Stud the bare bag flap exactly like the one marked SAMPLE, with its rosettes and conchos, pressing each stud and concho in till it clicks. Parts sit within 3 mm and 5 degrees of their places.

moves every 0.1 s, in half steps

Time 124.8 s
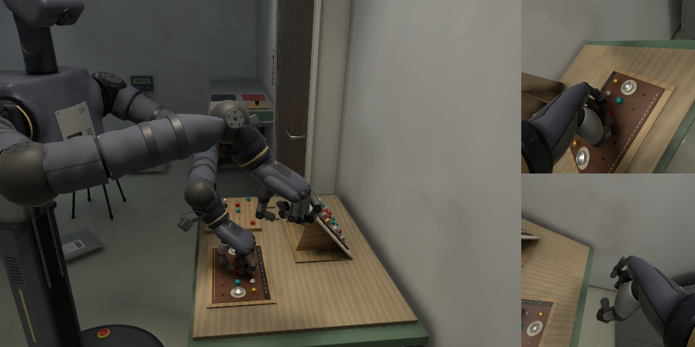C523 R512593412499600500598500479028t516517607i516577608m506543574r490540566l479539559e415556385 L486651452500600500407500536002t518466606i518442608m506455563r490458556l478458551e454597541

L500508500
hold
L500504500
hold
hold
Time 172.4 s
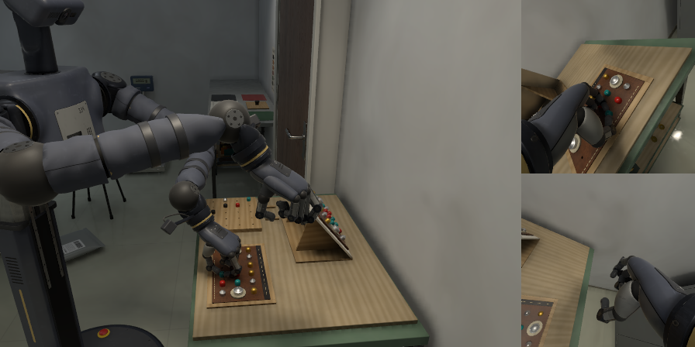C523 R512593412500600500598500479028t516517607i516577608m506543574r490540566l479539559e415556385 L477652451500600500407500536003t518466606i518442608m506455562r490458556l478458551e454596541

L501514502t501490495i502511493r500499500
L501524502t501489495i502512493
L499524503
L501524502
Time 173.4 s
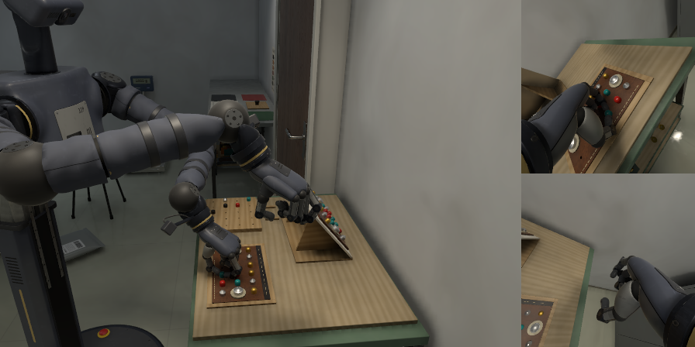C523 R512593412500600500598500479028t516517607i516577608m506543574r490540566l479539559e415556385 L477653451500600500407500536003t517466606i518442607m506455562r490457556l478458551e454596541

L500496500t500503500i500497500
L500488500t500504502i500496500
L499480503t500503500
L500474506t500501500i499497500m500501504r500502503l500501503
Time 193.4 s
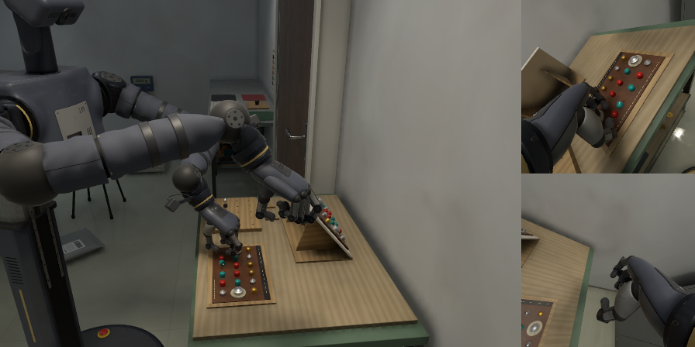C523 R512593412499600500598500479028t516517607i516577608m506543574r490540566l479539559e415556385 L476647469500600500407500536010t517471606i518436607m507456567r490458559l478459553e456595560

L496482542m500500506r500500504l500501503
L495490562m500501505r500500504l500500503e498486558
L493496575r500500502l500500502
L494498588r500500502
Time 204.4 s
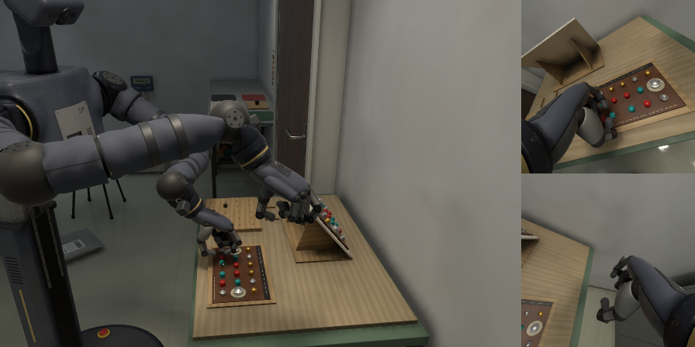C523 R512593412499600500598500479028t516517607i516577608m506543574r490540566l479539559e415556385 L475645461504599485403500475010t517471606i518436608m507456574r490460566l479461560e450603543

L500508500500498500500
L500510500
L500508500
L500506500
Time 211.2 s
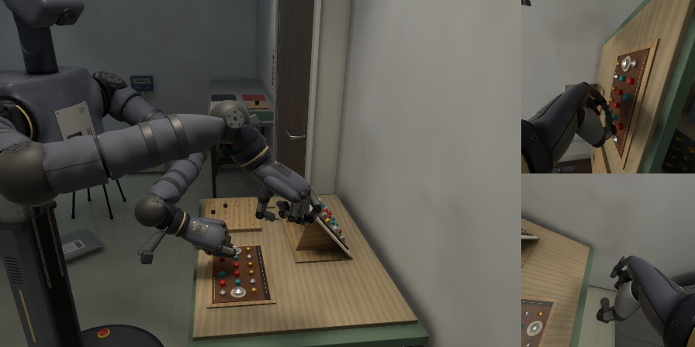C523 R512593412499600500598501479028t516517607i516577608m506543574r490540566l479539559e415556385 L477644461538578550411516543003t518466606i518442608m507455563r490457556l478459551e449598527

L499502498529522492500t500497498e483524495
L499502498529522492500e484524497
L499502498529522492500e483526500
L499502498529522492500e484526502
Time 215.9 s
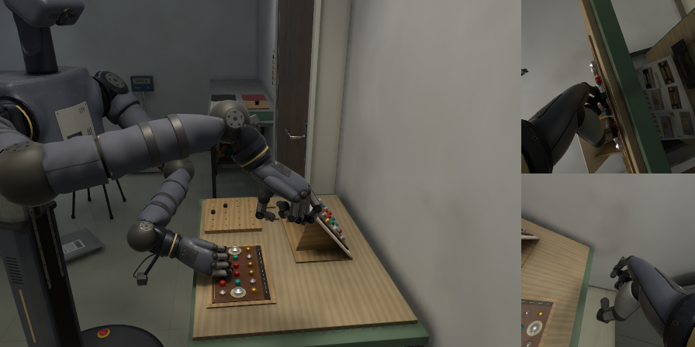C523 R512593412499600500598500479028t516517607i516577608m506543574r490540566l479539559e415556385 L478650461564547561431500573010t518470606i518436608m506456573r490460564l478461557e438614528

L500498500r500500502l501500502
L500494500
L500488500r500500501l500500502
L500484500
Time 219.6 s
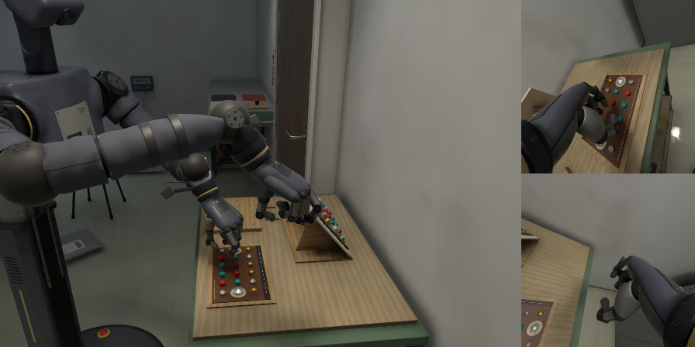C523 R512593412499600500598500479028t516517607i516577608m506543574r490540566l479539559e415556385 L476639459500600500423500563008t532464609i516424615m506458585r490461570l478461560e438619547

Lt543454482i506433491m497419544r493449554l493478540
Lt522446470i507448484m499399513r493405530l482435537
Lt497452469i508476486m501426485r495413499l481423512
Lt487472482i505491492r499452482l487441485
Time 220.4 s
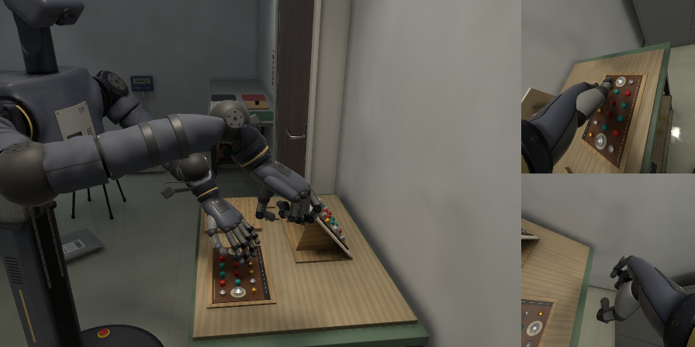C523 R512593412499600500598500479028t516517607i516577608m506543574r490540566l479539559e415556385 L476639459500600500423500563000t553411586i518397625m503404625r484394619l462393598e438619547

Lt472544501i498569505m503573453r506582457l516576482
Lt473536494i501539497m502531456r506546451l514555459
Lt482521494r502511471l510521462
Lt491510497i500503499m500501494l503502483
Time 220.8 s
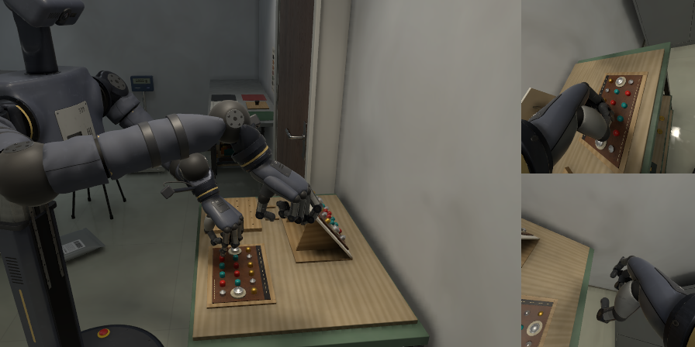C523 R512593412499600500598500479028t516517607i516577608m506543574r490540566l479539559e415556385 L476639459500600500423500563000t526451582i517449625m506456577r490460572l477461565e438619547

Li500504499r500500494l501500495
Lt497503499i500502500l500500498
L498502501497500497500i500502500
L497504503492500490500t499501499i500501500e492508520
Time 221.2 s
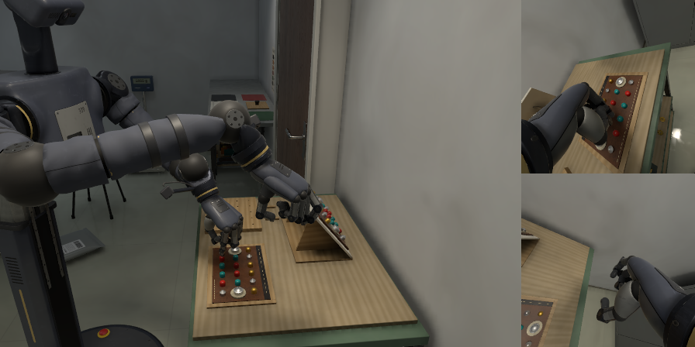C523 R512593412499600500598501479028t516517607i516577608m506543574r490540566l479539559e415556385 L476639459502600498423503563000t521456581i517453624m506456575r490460566l478461560e437620548

L493510505489500487500
L493514505488500485500
L492520507488500485500
L493518505489500487500
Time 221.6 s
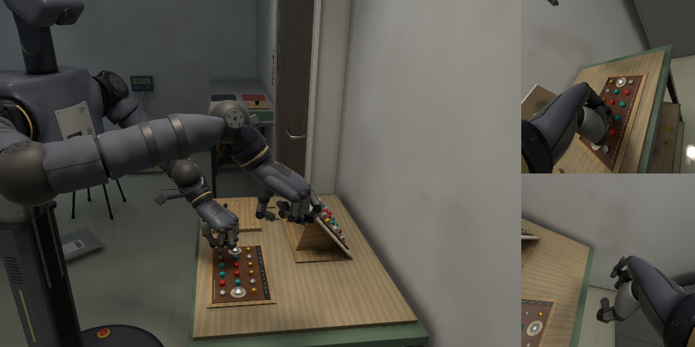C523 R512593412499600500598500480028t516517607i516577608m506543574r490540566l479539559e415556385 L475643460513599490424516562000t521456580i517453624m506456575r490460566l478461560e433623554

L495512504492500490500
L496508501
hold
hold
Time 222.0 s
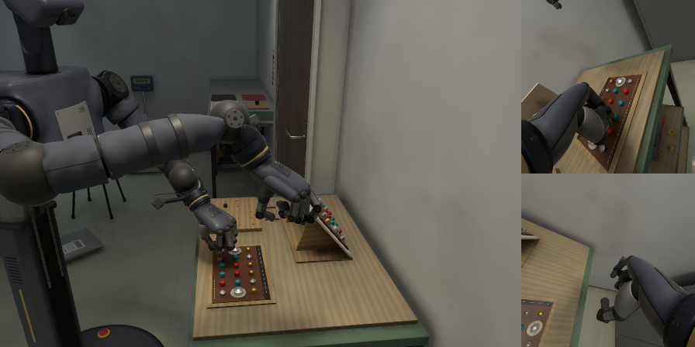C523 R512593412499600500598501479028t516517607i516577608m506543574r490540566l479539559e415556385 L475644460516598487424520562000t521456580i517453624m506456575r490460566l478461560e431625557

hold
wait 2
L504502499
L508506497
L506506498
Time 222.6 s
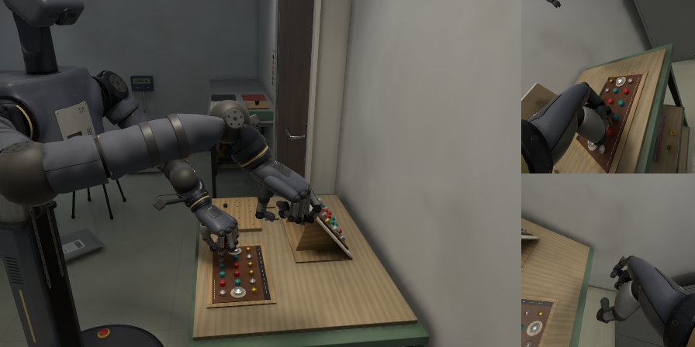C523 R512593412499600500598500479028t516517607i516577608m506543574r490540566l479539559e415556385 L476645459516598487424520562000t521456580i517453624m506456575r490460566l478461560e431625556

L502506499
L500508500
L500514500
L500516500
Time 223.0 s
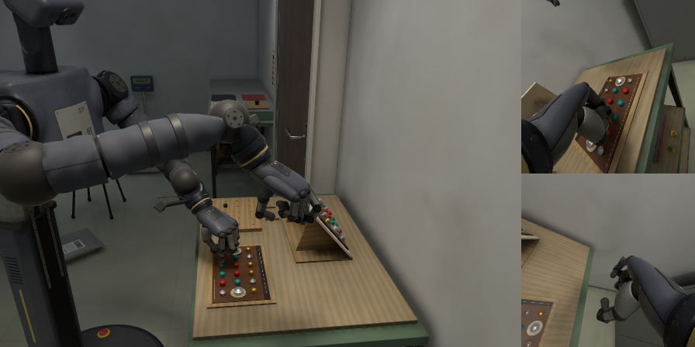C523 R512593412500600500598500479028t516517607i516577608m506543574r490540566l479539559e415556385 L476646459516598487424521562000t521456580i517454624m506456575r490460566l478461560e431625556

L498520501i500498501
L498520501
L499520503i500498501
hold
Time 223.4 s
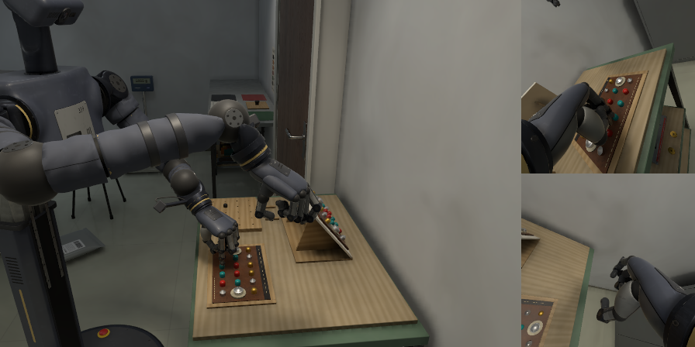C523 R512593412500600500598500480028t516517607i516577608m506543574r490540566l479539559e415556385 L476646459517598486424522562000t521456580i518453624m506456575r490460566l478461560e430626556

hold
Li499498501
hold
L499512503
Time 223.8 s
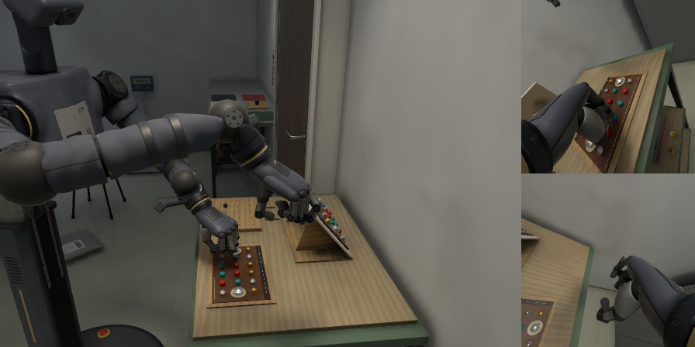C523 R512593412500600500598500479028t516517607i516577608m506543574r490540566l479539559e415556385 L476646459517598486424522562000t521456580i517452625m506456575r490460566l478461560e430626556

L499504503
L501494502i499500500
L502488499i500501500
L503480497i499500500
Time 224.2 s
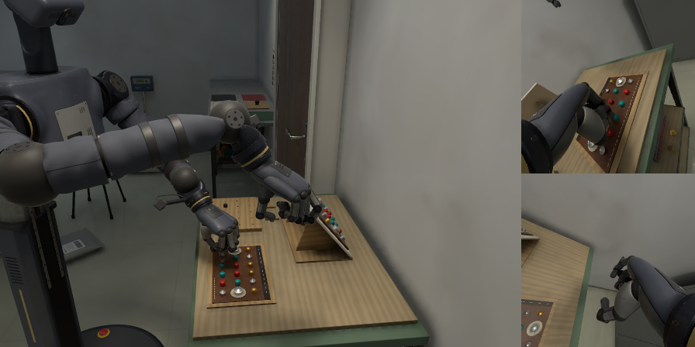C523 R512593412499600500598501479028t516517607i516577608m506543574r490540566l479539559e415556385 L476644459516598487424520562000t521456580i517452625m506456575r490460566l478461560e431625556

L505478492i500501500
L513482484
L525488474
L535494462e521482465
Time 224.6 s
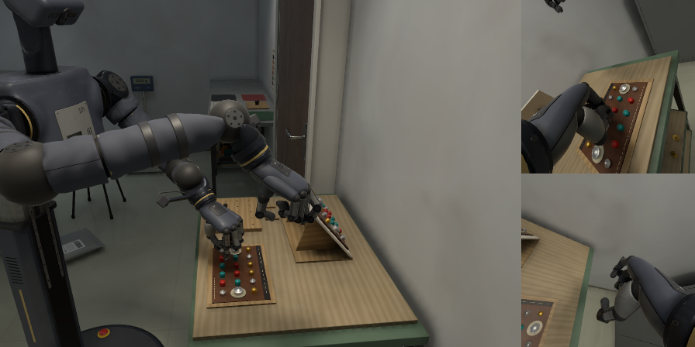C523 R512593412500600500598500479028t516517607i516577608m506543574r490540566l479539559e415556385 L480641455516598487424520562000t521456580i517452624m506456575r490460566l478461560e434623552

L540500453e522478456
L548502446e521476447
L551502443e518472440
L548502446e516472445
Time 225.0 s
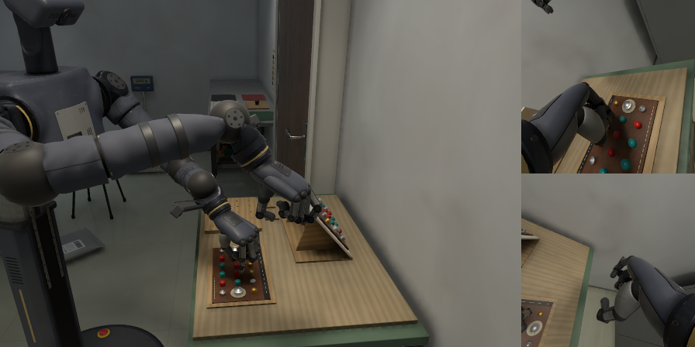C523 R512593412499600500598500479028t516517607i516577608m506543574r490540566l479539559e415556385 L489641444515598488424520562000t521456580i517452624m506456575r490460566l478461560e438618540

L541502455e518466457
L529504468e520470473
L520506478e515476484
L510508488e510486492
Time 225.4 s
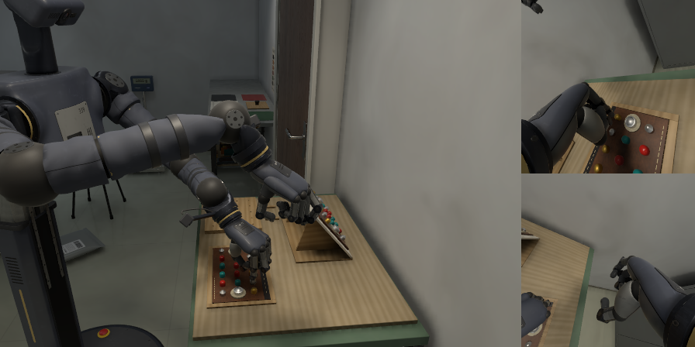C523 R512593412499600500598501479028t516517607i516577608m506543574r490540566l479539559e415556385 L496643436515598488424520562000t521456580i517452624m506456575r490460566l478461560e442611533

L505506496e509488501
L502506499e508492505
L500506500e508492505
L500506500e508492505
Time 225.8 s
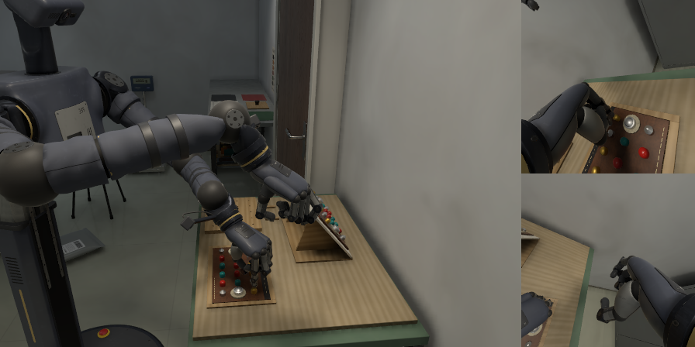C523 R512593412499600500598500479028t516517607i516577608m506543574r490540566l479539559e415556385 L497644436516598487424520562000t521456580i517452624m506456575r490460566l478461560e444609533

Le506492504
L500500500
hold
hold
L498502501
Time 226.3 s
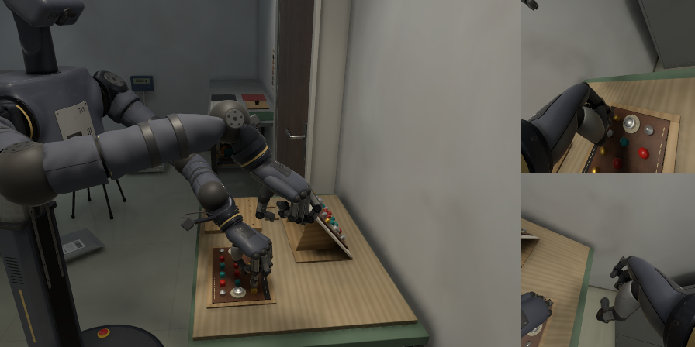C523 R512593412499600500598500479028t516517607i516577608m506543574r490540566l479539559e415556385 L497644436516598487424520562000t521456580i517452624m506456575r490460566l478461560e445608534

L498504501
L498504501
L500504500
L500510500
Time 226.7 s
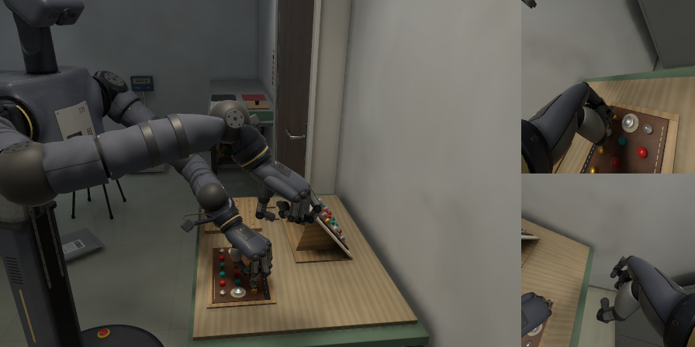C523 R512593412499600500598500479028t516517607i516577608m506543574r490540566l479539559e415556385 L497645436516598487424520562000t521456580i517452624m506456575r490460566l478461560e445608534

L498514501
L499516503
L501520502
L501522502
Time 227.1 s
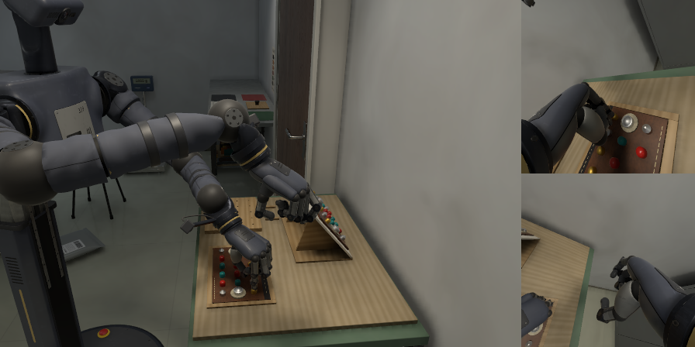C523 R512592412500600500598500480028t516517607i516577608m506543574r490540566l479539559e415556385 L496646435517598486424521562000t521456580i517452625m506456575r490460566l478461560e444609534

hold
hold
L499512503
L499502503i500501500
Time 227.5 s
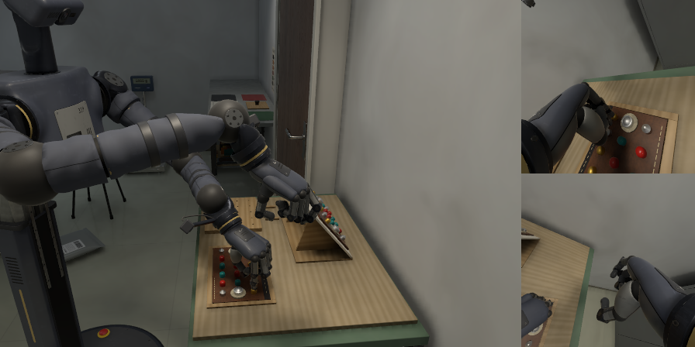C523 R512593412500600500598500480028t516517607i516577608m506543574r490540566l479539559e415556385 L496646436516598487424521562000t521456580i517452625m506456575r490460566l478461560e444609534

L501496502
L503490501
L500486500
L500486500i500499500
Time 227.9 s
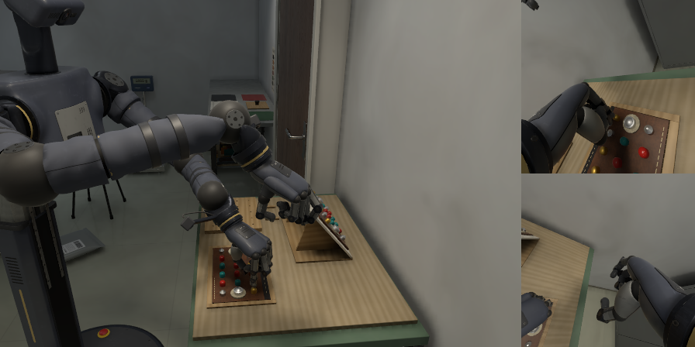C523 R512593412499600500598501479028t516517607i516577608m506543574r490540566l479539559e415556385 L496644436516598487424520562000t521456580i517454624m506456575r490460566l478461560e445608534

hold
hold
hold
L500502500
L503504501i500498501
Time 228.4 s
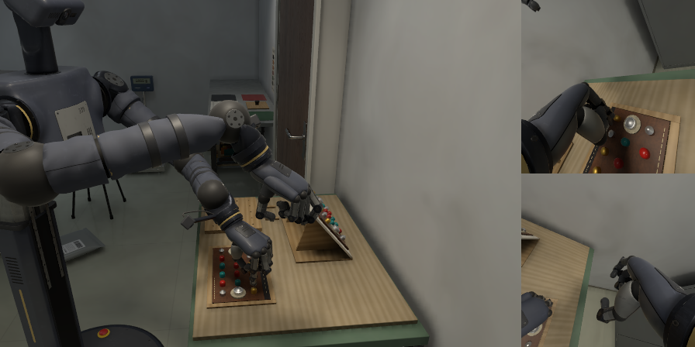C523 R512593412499600500598500479028t516517607i516577608m506543574r490540566l479539559e415556385 L497644436516598487424520562000t521456580i518455624m506456575r490460566l478461560e445608534

L503506501
L500506500
L500510500i499499500e501498504
L501514502
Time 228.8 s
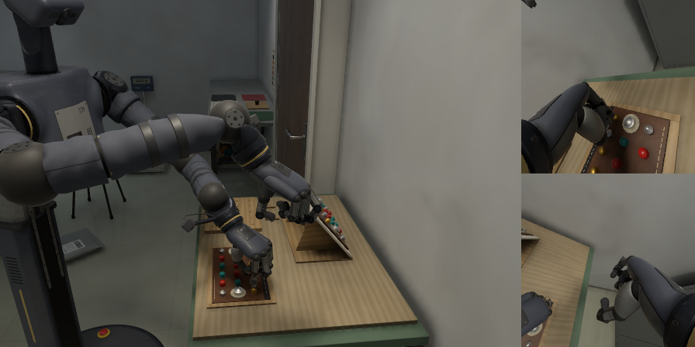C523 R512593412499600500598500479028t516517607i516577608m506543574r490540566l479539559e415556385 L497646436516598487424520562000t521456580i517454624m506456575r490460566l478461560e445608534

L501514502
L499514503
L499518503
L499520503i500498501
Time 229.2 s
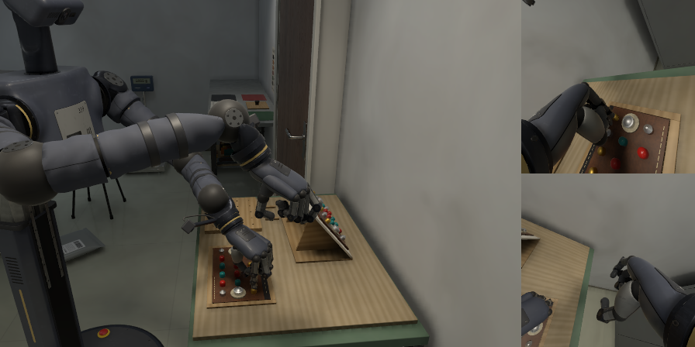C523 R512592412500600500598500480028t516517607i516577608m506543574r490540566l479539559e415556385 L497646436516598486424521562000t521456580i518454624m506456575r490460566l478461560e445608534

L499520503i500497501
L499520503
Li499497501
hold
hold
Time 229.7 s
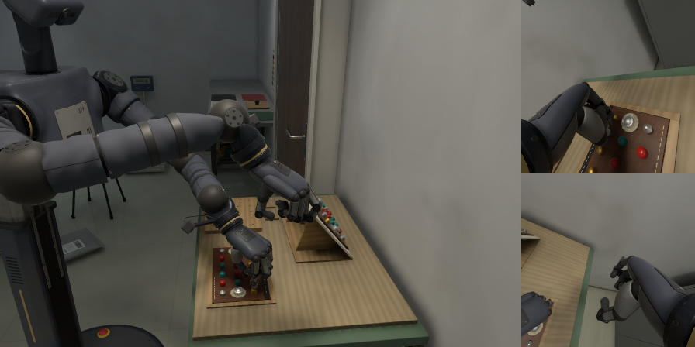C523 R512592412500600500598500480028t516517607i516577608m506543574r490540566l479539559e415556385 L497646436517598486424522562000t521456580i517452624m506456575r490460566l478461560e444608534

hold
L501524502
L501528502
hold
Li499497501
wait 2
L501516502
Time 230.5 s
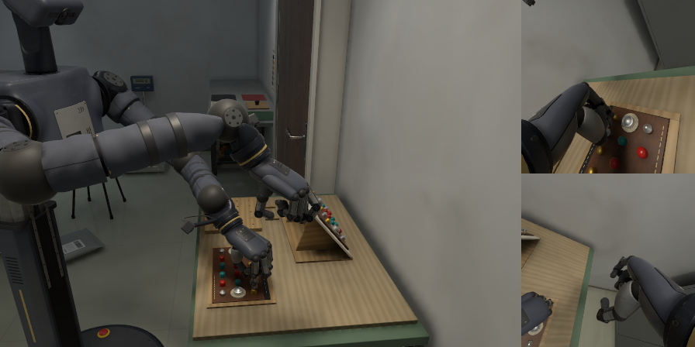C523 R512592413500600500598500479028t516517607i516577608m506543574r490540566l479539559e415556385 L497646436517598486425522562000t521456580i517453624m506456575r490460566l478461560e444609534

L501504502
L503494501
L503486501
L499480503
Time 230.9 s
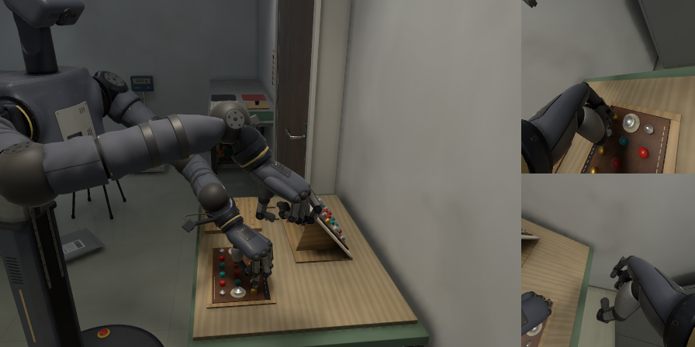C523 R512593412499600500598501479028t516517607i516577608m506543574r490540566l479539559e415556385 L497645436516598487424520562000t521456580i517450625m506456575r490460566l478461560e445608534

L492478507i500501500
L483482517i500502499
L476490528
L467496538
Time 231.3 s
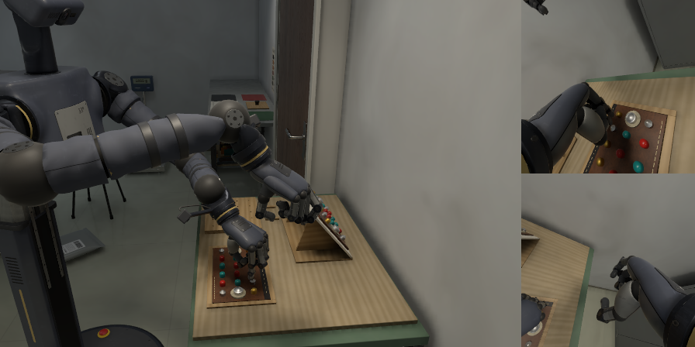C523 R512593412500600500598500479028t516517607i516577608m506543574r490540566l479539559e415556385 L494641439516598487424520562000t521456580i517452624m506456575r490460566l478461560e445609538

L457500546
L450502555500500500500e490522561
L445502559e490520565
L450504555
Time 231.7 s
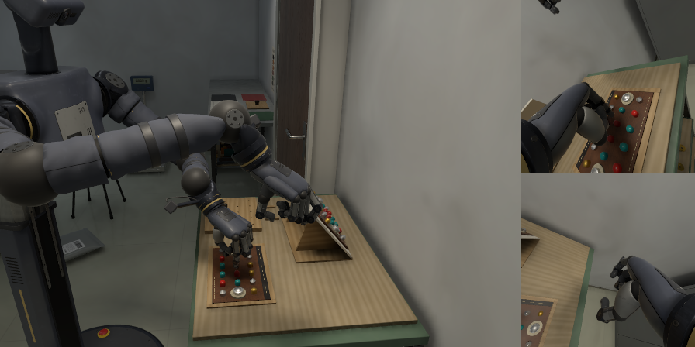C523 R512593412499600500598501480028t516517607i516577608m506543574r490540566l479539559e415556385 L483641451516598487424521562000t521456580i517452624m506456575r490460566l478461560e443614551

L457504546
L469506533
L480508520
L489508510
